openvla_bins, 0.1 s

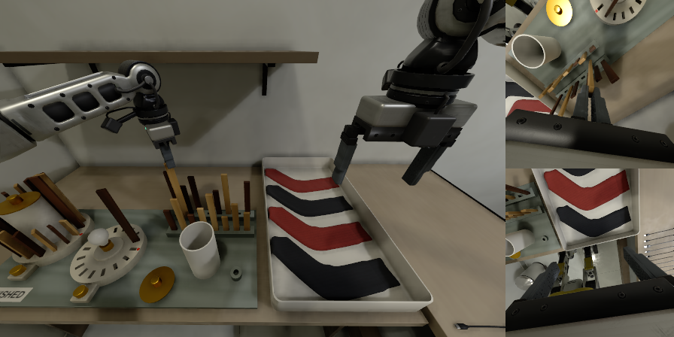R 203 12 280, 0 82 58, 100 1 -2, 110. L -230 -17 468, 1 81 58, -59 -47 66, 7. Base. Camera 547, 0 -82 -58

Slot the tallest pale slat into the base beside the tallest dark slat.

128 128 128 128 128 128 255 109 130 125 127 123 125 0 128 128 128
